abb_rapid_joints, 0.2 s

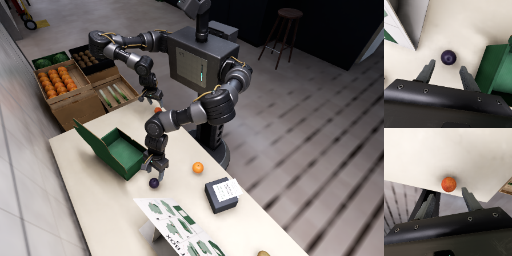R joints 106 15 -107 140 -67 10 15, 299 -136 94, -17 -5 -98, 32 -95 -1, 65. L joints 109 21 -125 90 -58 5 -17, 626 214 92, 24 2 -97, 7 -100 0, 60. Torso joints 695. Base. Camera 849 628 921, -50 -43 -75, -66 75 1
T_ROB_R: MoveAbsJ [105.9,15.0,-106.7,140.3,-67.3,10.4,14.5], vmax, fine, tool0;
T_ROB_R: g_MoveTo 64.5;
T_ROB_L: MoveAbsJ [109.1,20.9,-125.2,89.9,-57.8,4.6,-17.4], vmax, fine, tool0;
T_ROB_L: g_MoveTo 60.1;
Set_torso [695.1];
Set_base [0.0,0.0,0.0];

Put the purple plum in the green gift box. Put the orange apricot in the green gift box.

T_ROB_R: MoveAbsJ [99.3,13.9,-110.3,139.2,-68.4,2.5,13.5], vmax, fine, tool0;
T_ROB_L: MoveAbsJ [104.1,20.0,-126.1,86.2,-55.1,2.0,-19.4], vmax, fine, tool0;
T_ROB_L: g_MoveTo 64.0;
